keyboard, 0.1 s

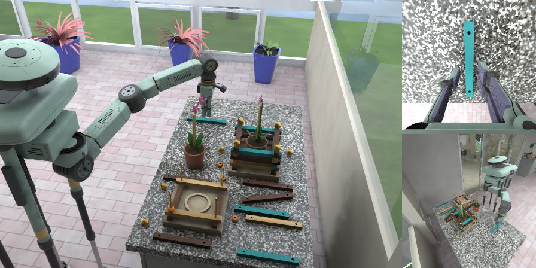R 32 902 1416, -1 100 0, -20 0 -98, 35. Base. Camera 967, 0 59 81, 100 0 0

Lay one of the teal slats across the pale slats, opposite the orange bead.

> a1 f5
